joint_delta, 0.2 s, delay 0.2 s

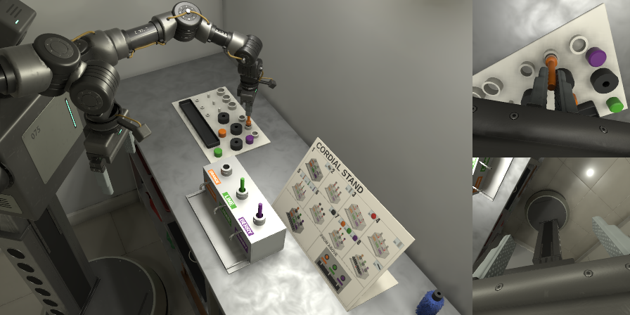R joints 162 17 -125 116 -49 57 -171, 381 -139 510, 0 0 -100, 0 -100 0, 110. L joints 93 56 -121 63 -65 13 100, 527 591 95, 0 0 -100, -2 -100 0, 11. Torso joints 846. Base. Camera 752 -681 1171, -15 68 -72, 98 21 0

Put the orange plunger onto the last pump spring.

R499501499501500498500500 L582506527646420462560489 T501 B500500500
